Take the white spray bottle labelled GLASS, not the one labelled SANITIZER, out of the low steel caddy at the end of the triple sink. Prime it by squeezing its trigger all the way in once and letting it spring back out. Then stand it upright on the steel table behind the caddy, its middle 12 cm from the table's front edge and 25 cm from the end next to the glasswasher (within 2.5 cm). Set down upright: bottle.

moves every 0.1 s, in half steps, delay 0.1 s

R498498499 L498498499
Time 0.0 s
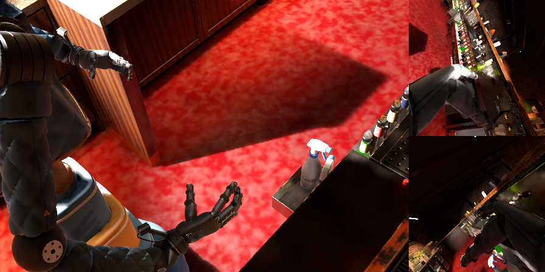C551 R477731397525499597594476476096t517487622i529606624m506607625r482607621e403679340 L400731508548498412416472454096t517513622i529394624m506393625r482393621e300677534

R513496509495498504500
R536496527490494510500
R559494542486492517500
R575492555481492522500
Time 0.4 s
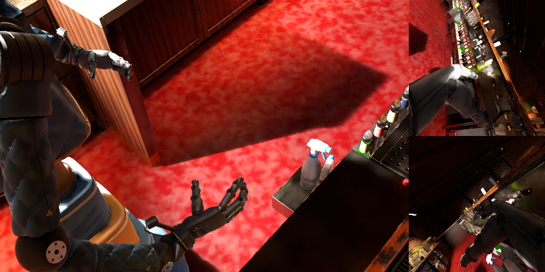C551 R482731401522505598596480480096t517487622i529606624m506607625r482607621e406678339 L400731508548498412416472454096t517513622i529394624m506393625r482393621e300677534

R581488561480492523500
R582484563480492523500
R578480566479496525500
R575476567479498525500
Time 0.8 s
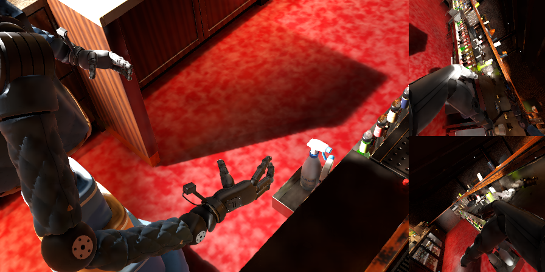C551 R500730415513522597599495488096t517487622i529606624m506607625r482607621e419676338 L400731508548498412416472454096t517513622i529394624m506393625r482393621e300677534

R571472566480502523500
R565468568480504523500
R558466569483508523500
R552464567482512520500
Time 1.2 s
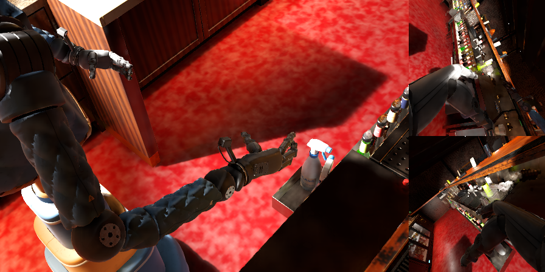C551 R515724430509538592598512486096t517487622i529606623m506607625r482607621e431675342 L400731508548498412416472454096t517513622i529394624m506393625r482393621e300677534

R545462568483514518500e518544571
R539460570482518515500e519544586
R533460573483524511500e515546604
R528458577484528509500
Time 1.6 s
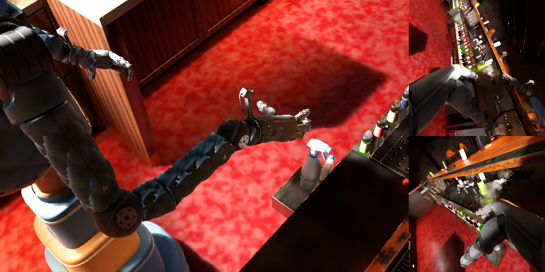C551 R526717445514550585593522472096t517487622i529606623m506607625r482607621e436684357 L400731508548499412416472454096t517513622i529394624m506393625r482393621e299677534

R523458579484532505500
R516460579486534501500
R509464576488534498500
R504468571488534493500
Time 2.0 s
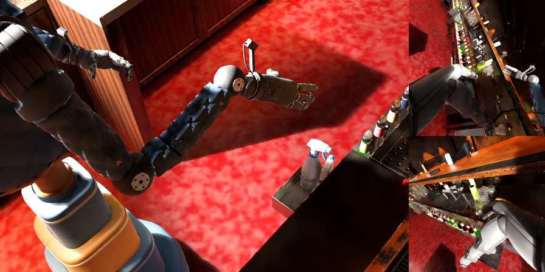C551 R531709462532559574583521448096t517487622i529606623m506607625r482607621e438692385 L400731508548498412416472454096t517513622i529394624m506393625r482393621e300677534

R499470568489532491500e509490599
R495470566490532490500e527478579
R495472563491532488500e533470573
R493474562492532486500e535464574
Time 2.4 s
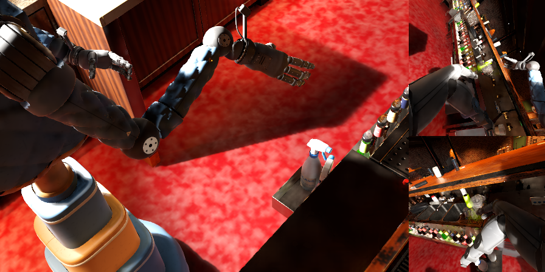C551 R532703477552562558568510428096t517487622i529606623m506607625r482607621e440690407 L400731508548498412416472454096t517513622i529394624m506393625r482393621e299677534

R492476555492528486500e531462568
R493480542495522488500e525464557
R495486525498514492500e515472538
R497494510e508486518
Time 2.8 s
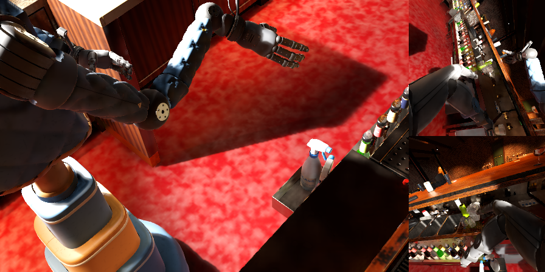C551 R531698488568559544554501416096t517487622i529606623m506607625r482607621e446683421 L400731508548498412416472454096t517513622i529394624m506393625r482393621e299677534

hold
hold
R500498496500500500500
R499498497
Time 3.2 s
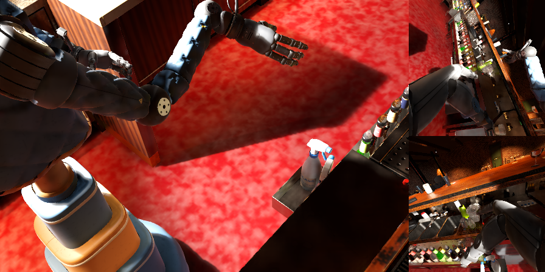C551 R531698489569559542552500415096t517487622i529606623m506607625r482607621e447681423 L400731508548498412416472454096t517513622i529394624m506393625r482393621e299677534

hold
R498500499 L498502499
R499508497e492512507 L499508497e504510502
R499514497e488524509 L499514497e503518504
R497522496e488530509 L499520497e503522504
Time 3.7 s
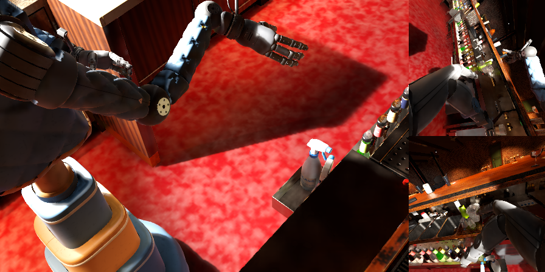C551 R531699489569558542553500415096t517487622i529606623m506607625r482607621e446682423 L400732508548498412416472454096t517513622i529394624m506393625r482393621e300677534

R498524499e491532509 L498524499e503528504
R499532497e491538509 L499532497e503534504
R499540497e491542509 L499540497e504540502
R497544496e491544509 L499544497e506544501
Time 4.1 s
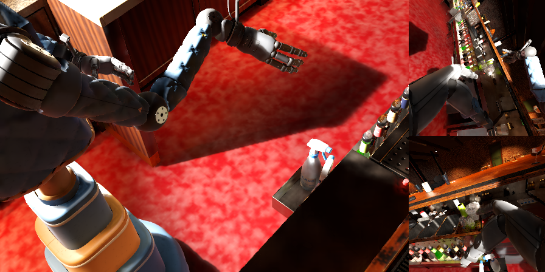C551 R531707489569559542553500415096t517487622i529606623m506607625r482607621e443692425 L400740508548498412416472454096t517513622i529394624m506393625r482393621e300686535

R497550496e491544509 L499548497e508546498
R499546497e492542507 L499546497e507544499
R498542499e493540508 L499542497e504542500
R499536497e496540507 L498538499e504540502
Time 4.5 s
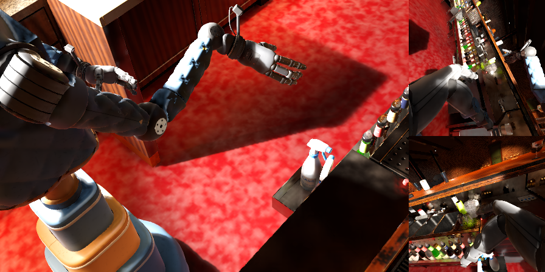C551 R531718489569559542553500415096t517487622i529606623m506607625r482607621e441702426 L400751508548498412416472455096t517513622i529394624m506393625r482393621e301696535

R499536497e497540505 L498538499e503540504
R499538497e497542505 L499538497e503540504
R499536497e496542507 L499536497e500540504
R499536497e496542507 L500536500e501540503
